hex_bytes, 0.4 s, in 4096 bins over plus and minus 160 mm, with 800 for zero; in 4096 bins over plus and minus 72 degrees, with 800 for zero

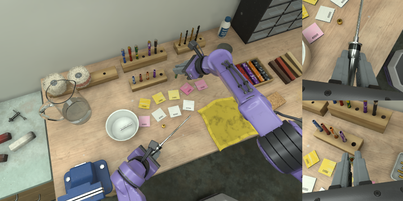R 101 686 489, -59 71 39, 56 1 83, 10. L -2 734 153, 34 79 51, 69 16 -71, 19. Camera 818, -2 89 45, 100 2 0

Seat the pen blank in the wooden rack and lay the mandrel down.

7FF80280B800800800FFA76E8519AC7D57C781DFF2
